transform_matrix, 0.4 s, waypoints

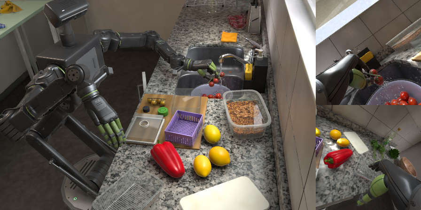R 464 -416 186, 0 0 -100, 91 -42 0, 96, tips 15 -12 123, 21 106 124, 4 106 125, -13 107 122, -28 104 102. L 649 259 34, 75 -4 -67, -66 4 -75, 5, tips 15 -32 124, 16 -59 125, 7 -44 66, -10 -42 58, -21 -41 52. Base. Camera 969 -1084 859, -36 74 -58, 92 38 -8
right matrix: 0.418 0.908 0.002 0.464 0.908 -0.418 0.005 -0.416 0.005 0.000 -1.000 0.186; gripper: 0.096; thumb: 0.015 -0.012 0.123; index: 0.021 0.106 0.124; middle: 0.004 0.106 0.125; ring: -0.013 0.107 0.122; little: -0.028 0.104 0.102
left matrix: -0.056 -0.664 0.745 0.649 -0.998 0.040 -0.039 0.259 -0.004 -0.746 -0.665 0.034; gripper: 0.005; thumb: 0.015 -0.032 0.124; index: 0.016 -0.059 0.125; middle: 0.007 -0.044 0.066; ring: -0.010 -0.042 0.058; little: -0.021 -0.041 0.052
base: 0.000 0.000 0.000

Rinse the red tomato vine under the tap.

right matrix: 0.418 0.908 0.003 0.464 0.908 -0.418 0.004 -0.416 0.005 0.001 -1.000 0.186
left matrix: -0.055 -0.664 0.746 0.652 -0.998 0.039 -0.039 0.279 -0.004 -0.747 -0.665 0.034; gripper: 0.000; thumb: 0.016 -0.038 0.123; index: 0.017 -0.052 0.124; middle: 0.006 -0.044 0.066
